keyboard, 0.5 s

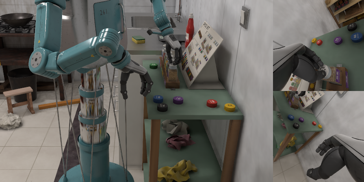R 0 467 1006, 0 100 0, 86 0 51, 54, tips 15 12 124, 21 81 126, 4 81 125. L 194 546 1566, 1 100 -1, -65 1 76, 13, tips 15 -34 124, 21 -61 125, 4 -63 125. Base. Camera 680, 1 41 91, 100 -1 0

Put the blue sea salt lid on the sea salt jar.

R> x1 L> a15 r17 s34 q8 z54 thumb 1 19 -2 index -1 -20 -2 middle 0 -24 0
